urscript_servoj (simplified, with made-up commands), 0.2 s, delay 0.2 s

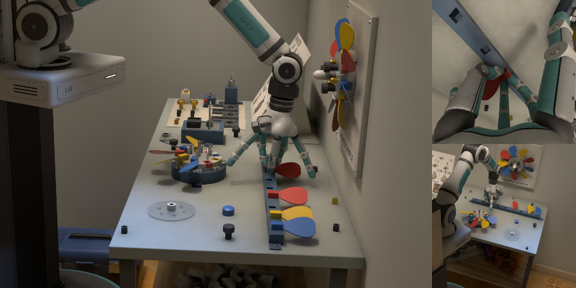R joints -15 51 84 -1 51 -98, 627 153 39, -10 -5 -99, -40 91 0, 12, tips 0 -14 146, 102 -33 138, 8 12 146, -8 12 146, -101 -33 138. Torso joints 633. Camera 1183 -1358 614, -40 86 -31, 90 43 3
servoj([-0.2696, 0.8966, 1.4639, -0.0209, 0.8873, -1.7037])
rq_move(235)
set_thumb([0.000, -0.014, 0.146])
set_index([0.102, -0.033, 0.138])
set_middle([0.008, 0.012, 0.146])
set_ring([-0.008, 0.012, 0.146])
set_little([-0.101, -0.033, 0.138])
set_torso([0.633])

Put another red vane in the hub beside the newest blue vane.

servoj([-0.2694, 0.8621, 1.4707, -0.0207, 0.9149, -1.7045])
rq_move(255)
set_thumb([0.000, -0.001, 0.138])
set_index([0.093, -0.030, 0.144])
set_middle([0.003, 0.003, 0.140])
set_ring([-0.003, 0.002, 0.141])
set_little([-0.092, -0.030, 0.144])
